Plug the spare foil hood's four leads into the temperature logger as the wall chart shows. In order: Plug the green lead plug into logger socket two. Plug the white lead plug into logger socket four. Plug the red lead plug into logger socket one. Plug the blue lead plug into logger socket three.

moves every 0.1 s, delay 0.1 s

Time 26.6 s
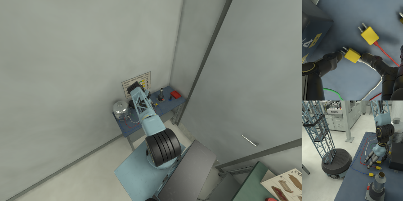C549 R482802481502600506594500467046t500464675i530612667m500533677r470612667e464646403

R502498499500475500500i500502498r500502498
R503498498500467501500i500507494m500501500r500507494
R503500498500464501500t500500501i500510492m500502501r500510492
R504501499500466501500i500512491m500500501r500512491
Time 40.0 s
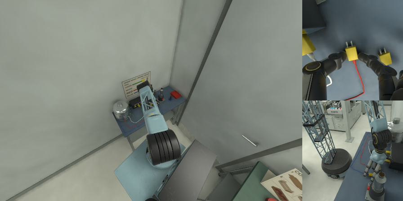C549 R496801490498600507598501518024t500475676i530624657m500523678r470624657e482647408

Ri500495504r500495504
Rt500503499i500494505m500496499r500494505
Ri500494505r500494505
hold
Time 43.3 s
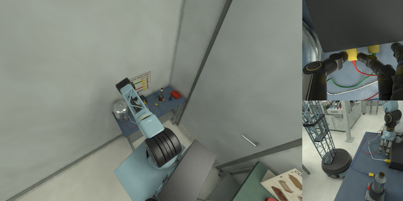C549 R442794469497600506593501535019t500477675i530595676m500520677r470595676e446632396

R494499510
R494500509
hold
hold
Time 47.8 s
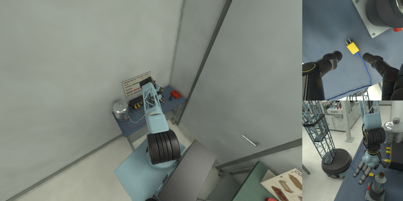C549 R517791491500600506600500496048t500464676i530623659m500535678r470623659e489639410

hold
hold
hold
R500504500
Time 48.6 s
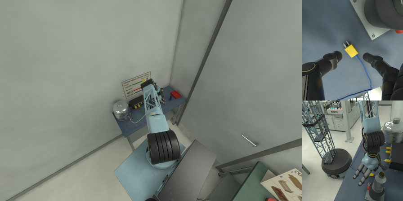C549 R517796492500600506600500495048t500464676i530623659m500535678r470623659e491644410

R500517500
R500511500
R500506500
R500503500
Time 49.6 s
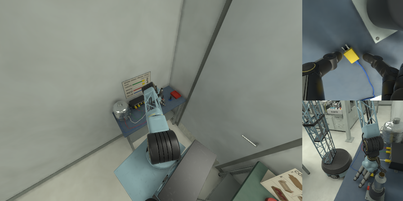C549 R517802492500600507600500495046t500464676i530622659m500534678r470622659e492652409

Rt500506499i500494505m500490498r500494505
R498500498t500506499i500491507r500491507
R495500496500499500500t500505499i500490507m500494499r500490507
R490500492500497500500t500505499i500492506m500495499r500492506
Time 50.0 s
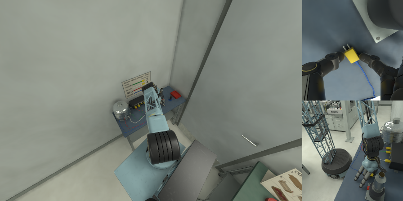C549 R517802492500600507600500495033t500469675i530616665m500525676r470616665e492652409

R487500489500496500500t500505500i500492505m500496500r500492505
R483499487500495500500t500504500i500492505m500496500r500492505
R483499487500495499500t500504500i500495503m500496500r500494503
R483500487500495500500t500504499i500494503m500495499r500494503
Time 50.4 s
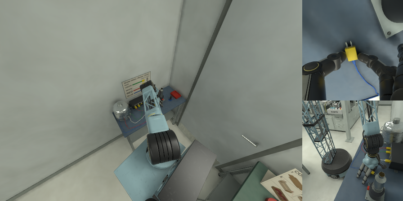C549 R511802487500600507600500501025t500474675i530606671m500522676r470606671e489648409

R485500488500495500500i500495503r500494503
R489500491t500504500m500495499r500494503
R492500494500498500500t500503500i500497501m500496500r500496502
Rt500501500i500501499m500499500r500501499
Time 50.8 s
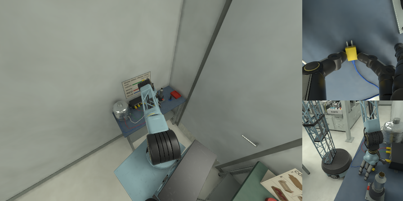C549 R506802483500600507600500506022t500475675i530601674m500521676r470599674e485643409

Rt500499500i500503498m500500499r500504498
Rt500498499m500501499
R500500500t500498500
Rt500498500m500501500
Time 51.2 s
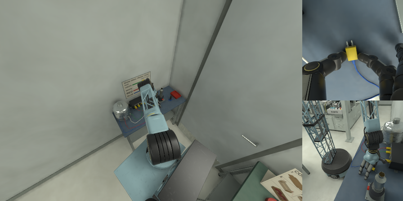C549 R505802483500600507600500507025t500474675i530603673m500522676r470602673e484643409

Rt500496500m500503500
Rt500492501i500507496m500508501r500507496
Rt500491501i500514491m500510501r500514491
Ri500516489m500509501r500516489
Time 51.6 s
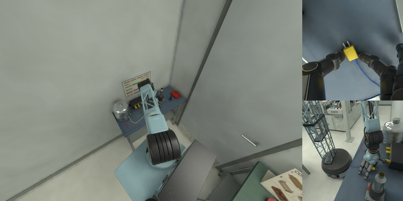C549 R505802483500600507600500507034t500469675i530606671m500527677r470605671e484643409

Ri500514490r500514489
Ri500509492m500503501r500510492
Rt500498501i500506495
Rr500504497
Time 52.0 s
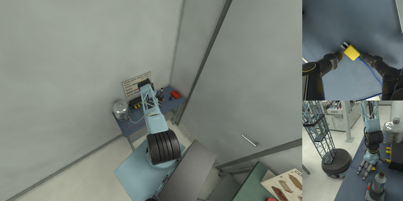C549 R505802483500600507600500507046t500465675i530622660m500534678r470622659e484643409

hold
Rt500498500
Rm500501500
hold
R500500500500496500500
R501499501500490500500
R502499503500481500500
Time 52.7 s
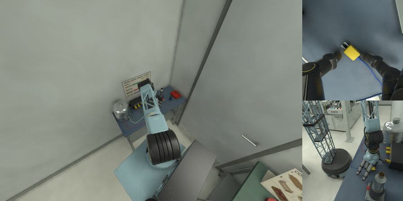C549 R505802483499600507600500508048t500463676i530624657m500534678r470625657e484642409

R503500504500473500500t500501500
R501502503500472500500t500504500m500497500
R502503502500480500500t500505500m500495500
R500503500500489500500t500505500
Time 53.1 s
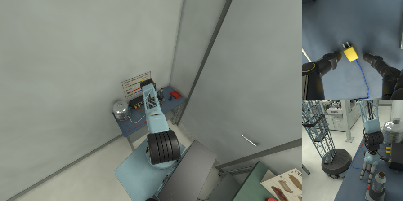C549 R506802484498600507592500540048t500463676i530624657m500534678r470625657e490642410

Rt500502500
R500503500500499500500t500506499i500498502m500493499r500497503
Rt500507499i500493506m500492498r500493506
Ri500492506m500492498r500493506
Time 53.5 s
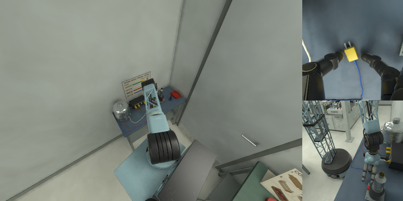C549 R506802485497600506588500548040t500466676i530624658m500529678r470624657e491643410

R501503500t500500501i500503497m500501501r500502498
Rt500502501m500500502
Rt500504501m500499502
Rm500496500
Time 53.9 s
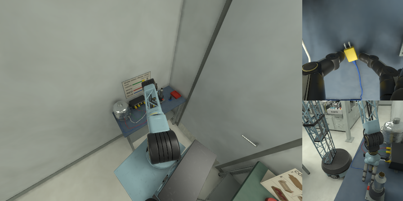C549 R506802485496600506587500549032t500469676i530621660m500525677r470622659e492643410

Rt500505500m500495500
Rt500506500m500495500
Rm500495500
Rt500505498i500501499m500494498
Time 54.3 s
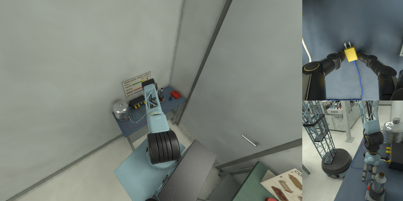C549 R506802485496600506587501549026t500472676i530622659m500521678r470624657e492643410

Rt500514495i500496503m500481492r500494505
Rt500522491i500492506m500469485r500493506
Rt500523491m500468484r500493506
R501500499t500524491i500492506r500492506
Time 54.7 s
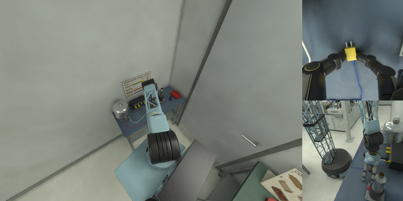C549 R506802485496600506587501549020t500474675i530619661m500518677r470620661e492643410

R500495499i500492505m500469485r500492506
R497486496t500523491i500492505r500492506
R492476492500502500500i500492505r500492505
R482471484500504500500i500492505r500492505
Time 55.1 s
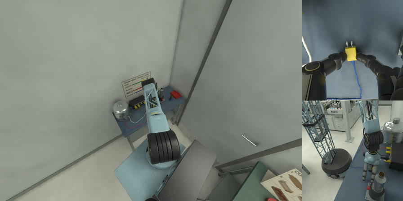C549 R506800484497600506587500549019t500475675i530609668m500518677r470612667e491640410

R471473480500506500500i500492504
R458482480500507499500i500492504r500493504
R450491484499508499500i500493504e456486489
R444498491499508500500e453499487
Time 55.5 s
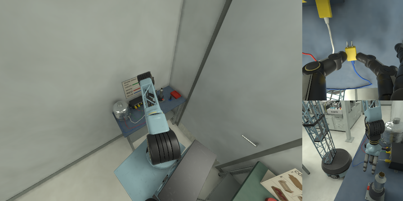C549 R495790477497600507591500542019t500475675i530600673m500518677r470604672e482625409

R445501498499507500500e455509487
R451505505499506500500i500497501r500498501e461517487
R460508509500504500500
R475512507500502500500
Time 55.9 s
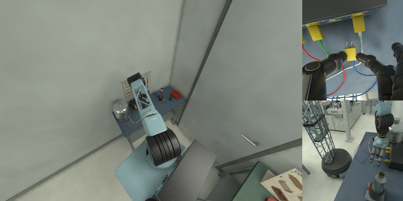C549 R474790476498600507595500533019t500475675i530596676m500518677r470600675e465628404

R488510505
R497506503
hold
hold
